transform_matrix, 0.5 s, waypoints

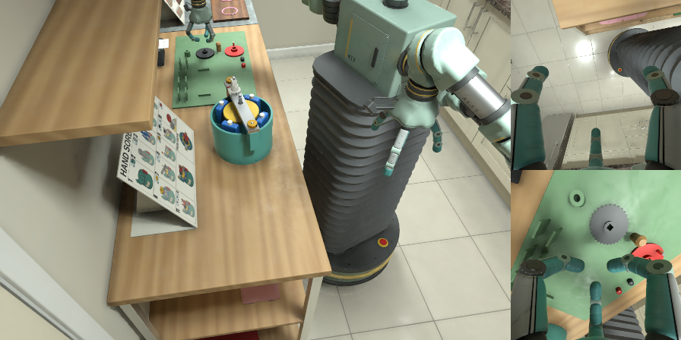R 356 -686 979, -1 1 -100, -98 21 1, 36, tips 0 -26 132, 22 13 133, -23 13 133. L 276 344 1189, 0 0 -100, 1 -100 0, 142, tips 0 82 147, 71 -41 147, -71 -41 147. Base. Camera 823 716 1780, -29 -59 -75, -88 47 -3
right matrix: -0.212 -0.977 -0.006 0.356 -0.977 0.212 0.010 -0.686 -0.008 0.008 -1.000 0.979; gripper: 0.036; thumb: 0.000 -0.026 0.132; index: 0.022 0.013 0.133; middle: -0.023 0.013 0.133
left matrix: 1.000 0.006 -0.002 0.276 0.006 -1.000 -0.001 0.344 -0.002 0.001 -1.000 1.189; gripper: 0.142; thumb: 0.000 0.082 0.147; index: 0.071 -0.041 0.147; middle: -0.071 -0.041 0.147
base: 0.000 0.000 0.000

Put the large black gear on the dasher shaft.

right matrix: -0.353 -0.935 -0.008 0.344 -0.936 0.353 0.004 -0.743 -0.001 0.008 -1.000 0.932; index: 0.022 0.012 0.132
left matrix: 1.000 0.006 -0.003 0.276 0.006 -1.000 0.001 0.344 -0.003 -0.001 -1.000 1.189
